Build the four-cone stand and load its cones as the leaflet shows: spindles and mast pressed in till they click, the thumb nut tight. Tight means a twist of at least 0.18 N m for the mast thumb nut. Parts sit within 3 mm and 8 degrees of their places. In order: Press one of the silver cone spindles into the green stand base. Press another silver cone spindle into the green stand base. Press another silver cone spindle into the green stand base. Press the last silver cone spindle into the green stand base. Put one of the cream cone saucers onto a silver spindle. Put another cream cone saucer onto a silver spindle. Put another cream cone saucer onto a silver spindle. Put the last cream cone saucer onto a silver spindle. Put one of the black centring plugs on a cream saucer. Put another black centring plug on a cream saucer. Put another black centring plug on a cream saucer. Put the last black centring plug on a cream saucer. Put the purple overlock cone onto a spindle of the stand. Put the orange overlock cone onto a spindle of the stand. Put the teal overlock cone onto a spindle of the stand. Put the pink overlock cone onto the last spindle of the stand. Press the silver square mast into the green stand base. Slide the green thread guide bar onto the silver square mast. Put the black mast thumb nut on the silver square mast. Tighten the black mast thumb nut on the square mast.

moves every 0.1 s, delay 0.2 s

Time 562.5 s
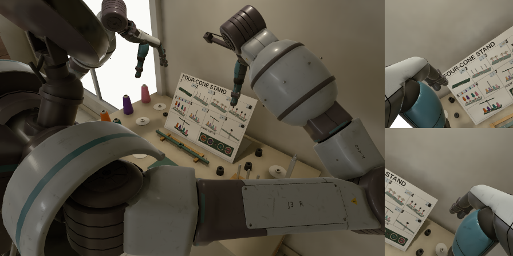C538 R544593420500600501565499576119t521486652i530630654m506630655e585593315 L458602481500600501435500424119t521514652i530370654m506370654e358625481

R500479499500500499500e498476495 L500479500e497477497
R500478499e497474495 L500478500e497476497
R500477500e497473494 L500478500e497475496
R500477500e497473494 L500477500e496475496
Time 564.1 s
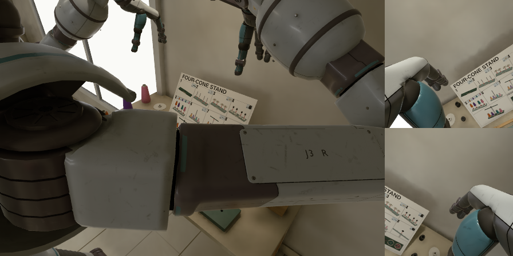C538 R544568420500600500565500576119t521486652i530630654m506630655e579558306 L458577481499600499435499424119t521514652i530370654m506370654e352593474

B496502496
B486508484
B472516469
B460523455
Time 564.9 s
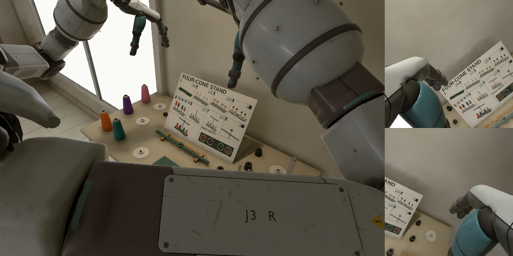C538 R536567394500600501575499566119t521486652i530630654m506630655e559558281 L460576466499600500425499434119t521514652i530370654m506370654e355593474

B488507485
hold
hold
hold
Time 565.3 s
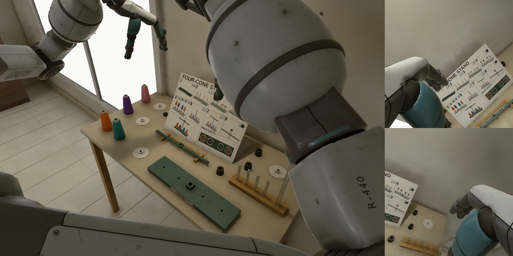C538 R530567381501600501580499560119t521486652i530630654m506630655e541558263 L459576459499600500420499440119t521514652i530370654m506370654e356593475

hold
hold
hold
hold
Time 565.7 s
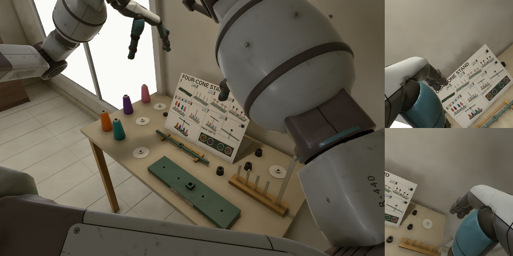C538 R531567381500600501580499560119t521486652i530630654m506630655e542558263 L460576459499600500420499440119t521514652i530370654m506370654e356593475

hold
hold
hold
Rm500499500
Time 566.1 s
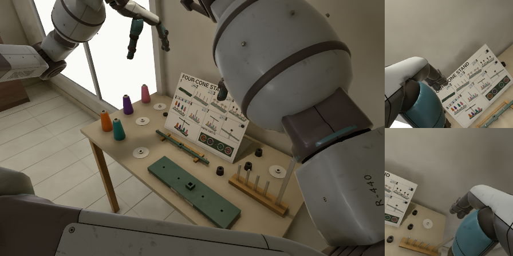C538 R532568381500600500580500560119t521486652i530630654m506630655e542558263 L461576459499600500420499440119t521514652i530370654m506370654e356593475

R499500500i498500500m500485501 L499500500
Ri495500500m500447484
Ri493500499m502431455
Ri494500499m503448446
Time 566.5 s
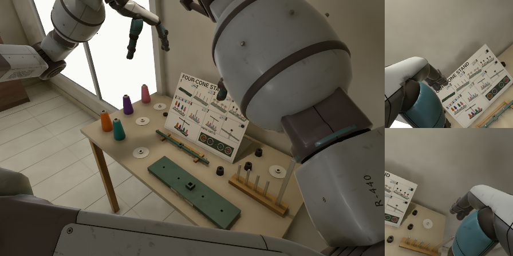C538 R531568381500600501580499560111t521486652i528629654m505606653e542558263 L460576459499600500420499440119t521514652i530370654m506370654e356593475

Rm502479462
hold
Rm500499493
Rm500500495
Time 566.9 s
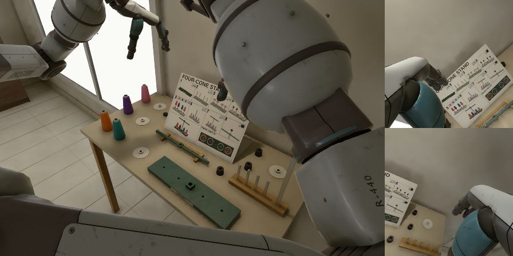C538 R531568381500600501580499560085t521486652i522629653m508555599e542558263 L460576459499600500420499440119t521514652i530370654m506370654e356593475

hold
hold
R499501501501500501500
R497502502501500503500
R495504503502500505500
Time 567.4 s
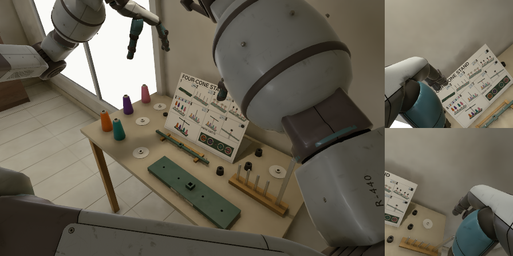C538 R531568381500600501580499560085t521486652i522629653m508554594e542558263 L460576459499600500420499440119t521514652i530370654m506370654e356593475

R494505504503500507500
R492506505504500508500
R491506505505501510500
R489506506505501512500
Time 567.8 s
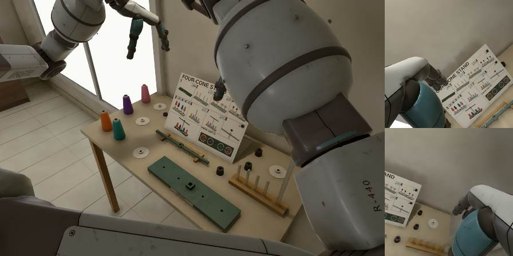C538 R529569383494600503580503560085t521486652i522629653m508554594e541560263 L460576459499600500420499440119t521514652i530370654m506370654e356593475

R487506507506501514500
R485506508507501515500
R485506508508502517500e497513492
R484504508508503520500
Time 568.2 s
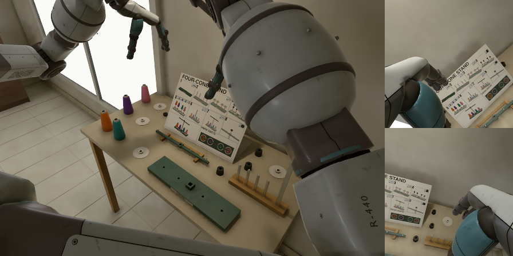C538 R524571386478597511579511560085t521486652i522629653m508554594e541564262 L460576459499600500420499440119t521514652i530370654m506370654e356593475

R483501508508504522500
R483499508508504523500
R484496508509505525500
R485493507509506527500
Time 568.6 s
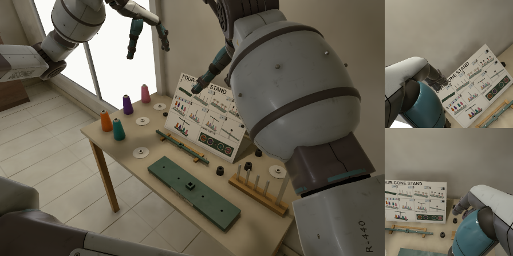C538 R516573390453585523577526559085t521486652i522629653m508554594e539571259 L460576459499600500420499440119t521514652i530370654m506370654e356593475

R486490506509507529500e492520486
R488486506509508532500e491520485
R491481505509509536500e490521486
R494477505508510540500e490523486
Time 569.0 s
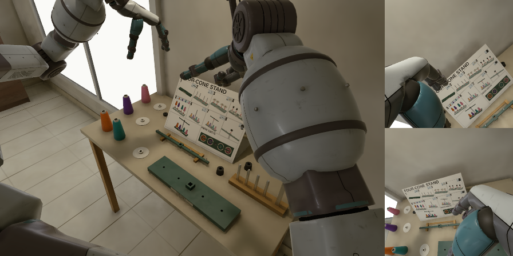C538 R508569394428559538568546558085t521486652i522629653m508554594e537579255 L460576459499600500420499440119t521514652i530370654m506370654e356593475

R497471505507511544500e490522487
R500467505505511548500e490520488
R503466505502510551500e491517491
R504467506499508553500e493513494
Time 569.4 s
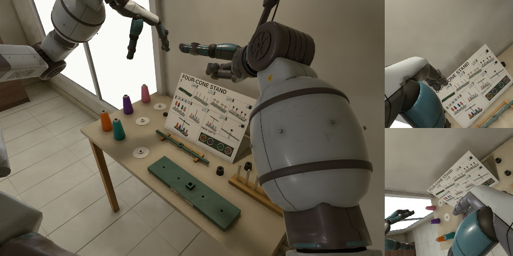C538 R504557397416508554543570557085t521486652i522629653m508554593e533588250 L460576459499600500420499440119t521514652i530370654m506370654e356593475

R505469508496505555500e495510498
R507472510493503555500e497508501
R508478512490501555500e498506503
R509483513488498555500e499505504
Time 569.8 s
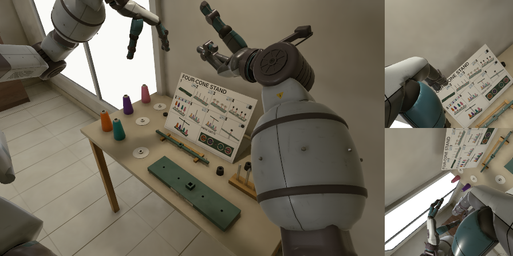C538 R507540400439451563489583554085t521486652i522629653m508554593e530593247 L460576459499600500420499440119t521514652i530370654m506370654e356593475

R510488514487497556500e500504505
R512494515486496556500e501503506
R514500517485495556500e501502506
R516504518484496557500e501500507
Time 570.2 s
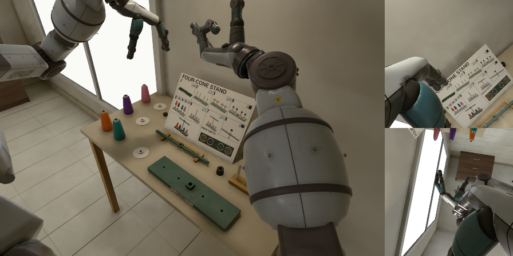C538 R513531406489432573429557542085t521486652i522629653m508554593e530594249 L460576459499600500420499440119t521514652i530370654m506370654e356593475

R518511520484497557500e502499507
R519518521484498557500
R522524521483501554500
R523528520483504550500
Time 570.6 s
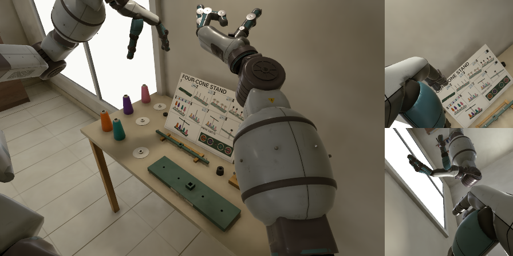C538 R522534413532459585406491532085t521486652i522629653m508554593e531594252 L460576459499600500420499440119t521514652i530370654m506370654e356593475

R523531517484507544500
R523533513485509539500e506487507
R523533508485511535500e507483505
R523534504485513531500e507481505
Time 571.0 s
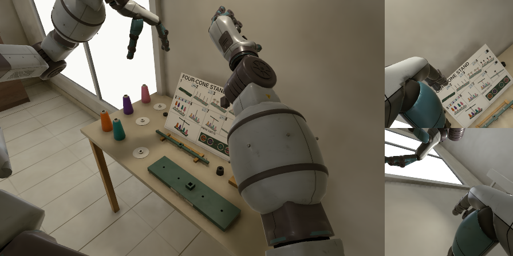C538 R533547422548511587435438544085t521486652i522629653m508554593e533591255 L460576459499600500420499440119t521514652i530370654m506370654e356593475

R521535500485515528500e507482505
R520534497486516526500e507481505
R519534493486516524500e506482505
R517533489486517522500e506482504
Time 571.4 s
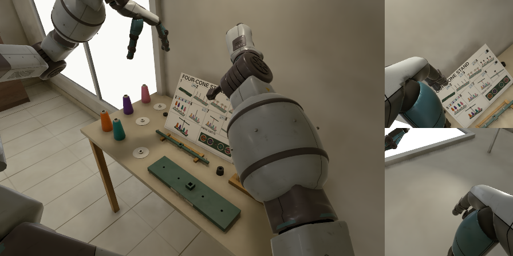C538 R543563423548550572478427565085t521486652i522629653m508554593e536584257 L460576459499600500420499440119t521514652i530370654m506370654e356593475

R515532486487517521500e505482504
R513530483488517519500e505483504
R511527481488517517500e505483504
R509526480488517516500e504485504
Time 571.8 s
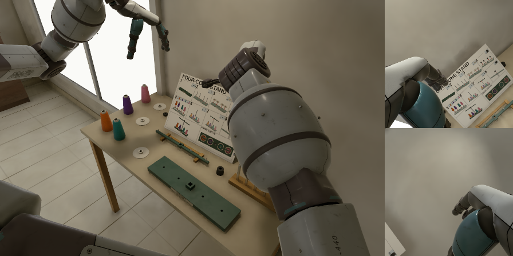C538 R550581417539579548523442578085t521486652i522629653m508554593e538576259 L460576459499600500420499440119t521514652i530370654m506370654e356592475

R507522479489517514500e503485504
R506519478489516512500e503486504
R505519478490515511500e503488504
R505515479491514509500e503488504
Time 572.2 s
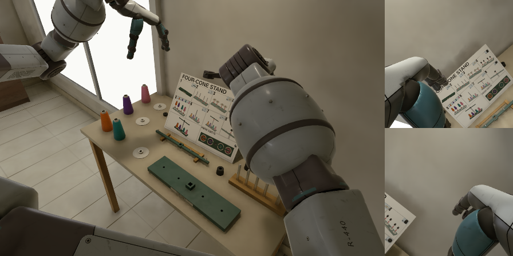C538 R553591409529591529550460576085t521486652i522629653m508554593e539571260 L460576459499600500420499440119t521514652i530370654m506370654e356592475

R504513479491513508500e503488503
R503511480492512507500e502489504
R502509482492512506500e502491504
R501507484493510505500e501492504
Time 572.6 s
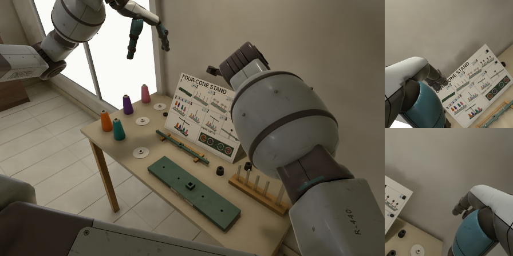C538 R554598399519597513570478568085t521486652i522629653m508554593e540567260 L460576459499600500420499440119t521514652i530370654m506370654e356593475

R501506486494509504500e501493503
R501504487495507503500e501494502
R500504490496506502500e501495502
R500503492497505501500
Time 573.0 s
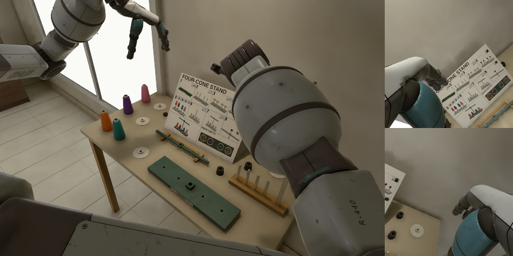C538 R555602391512599501581489557085t521486652i522629653m508554593e541564261 L460576459499600500420499440119t521514652i530370654m506370654e356592475

R500501495498503501500
R500501497
hold
R500500500499500500500
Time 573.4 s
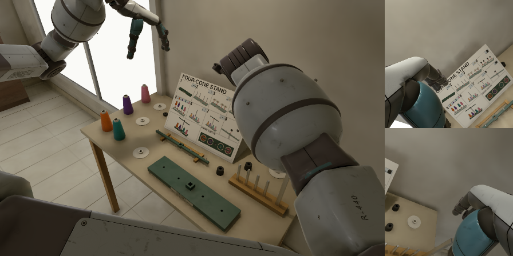C538 R554603387509599497585494552085t521486652i522629653m508554593e541562261 L460576459499600500420499440119t521514652i530370654m506370654e356592475

hold
hold
hold
hold
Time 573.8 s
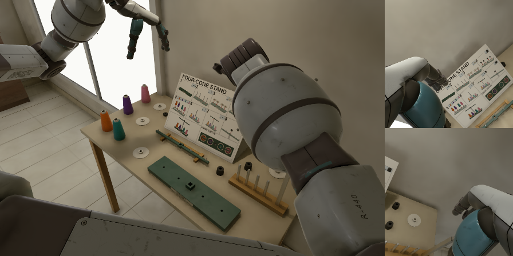C538 R554603387509599495585495552085t521486652i522629653m508554593e541562261 L460576459499600500420499440119t521514652i530370654m506370654e356593475

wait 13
R500497505t500502501i500491502
R501497512t500505501i500487502
R502506523500501499500t500508501i500486501
R503520531t500510501i500489500
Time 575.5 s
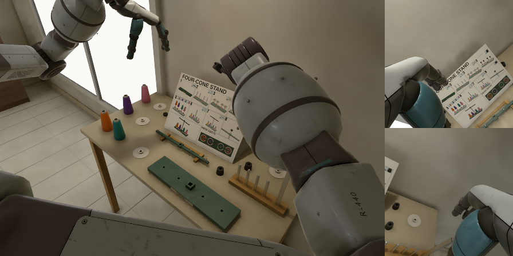C538 R554602388509599496585495552082t521487652i522624654m508554593e541562262 L460576459499600500420499440119t521514652i530370654m506370654e356593475

R505533532499501498500t500511501i500490500e500513531
R508541528499502498500i500490500e499516527
R511547519500502498500i500489500e497519518
R513551509500501498500t500502498i500489500e496522508
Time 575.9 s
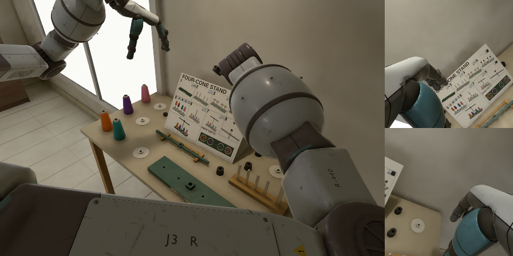C538 R557612400510599494586494550060t522500656i522608654m508554593e542566273 L460576459499600500420499440119t521514652i530370654m506370654e356592475

R515549498501501497500t500505499i500490500e496521498
R515550490500501498500t500509499i501490500e496521491
R516549482500502498500t500510500i501489500e496520485
R516545479t500511500i501490500e495517482
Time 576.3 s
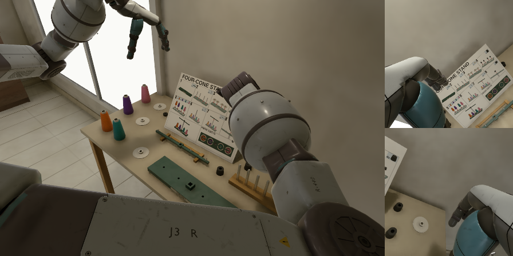C538 R562632403513599493587492548048t522506653i522595654m508554593e540574279 L460576459499600500420499440119t521514652i530370654m506370654e356593475

R515544477500501498500t500511500i500496500e495516481
R513540477500501498500t500511500i500497500e495514483
R508533484t500511500e496512488
R505523491500501499500t500511500
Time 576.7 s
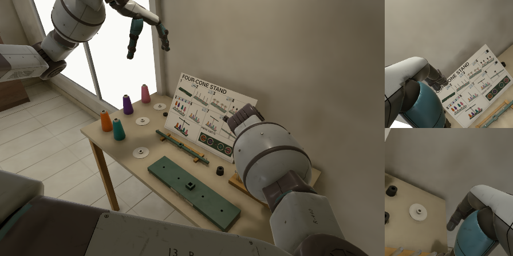C538 R569651394515599492588491547030t522519653i523585655m508554593e538581272 L460576459499600500420499440119t521514652i530370654m506370654e356593475

R501512496t500501500i500497500m500500499
R500505499t500508498i501488497m500500497
Rt500501500i499500500m501500500
Rt500504501m500500501
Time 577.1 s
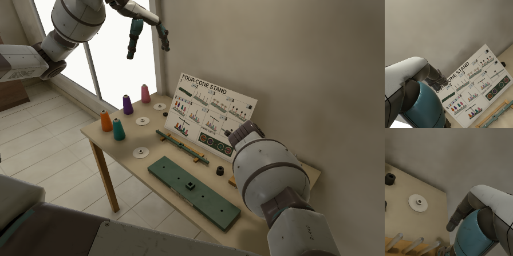C538 R571660391515598492588490546020t522528653i523582655m508554593e537585269 L460576459499600500420499440119t521514652i530370654m506370654e356593475

R499501500t500504500i500498500m500500499
R499506500t500501500i500499500m500500501
R499513500t500503500m500500501
R499518500t500503500i500501500m500500501
